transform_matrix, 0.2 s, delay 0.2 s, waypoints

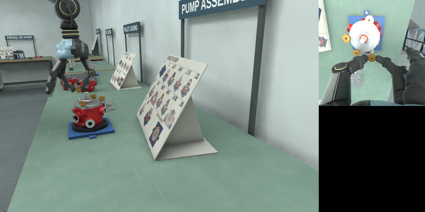R 468 -122 164, 1 0 -100, -99 12 -1, 19, tips 0 -23 176, 30 100 173, 0 19 178, -30 101 173. Base. Camera 378 -1063 338, 40 87 -28, 91 -42 -2
matrix: -0.120 -0.993 0.012 0.468 -0.993 0.120 -0.004 -0.122 0.003 -0.012 -1.000 0.164; gripper: 0.019; thumb: 0.000 -0.023 0.176; index: 0.030 0.100 0.173; middle: 0.000 0.019 0.178; ring: -0.030 0.101 0.173
base: 0.000 0.000 0.000

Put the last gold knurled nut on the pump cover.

matrix: -0.120 -0.993 0.009 0.467 -0.993 0.120 -0.005 -0.122 0.004 -0.009 -1.000 0.158; gripper: 0.004; thumb: 0.000 -0.017 0.174; index: 0.030 0.100 0.174; middle: 0.000 0.011 0.175; ring: -0.030 0.101 0.174
base: 0.000 0.000 0.001
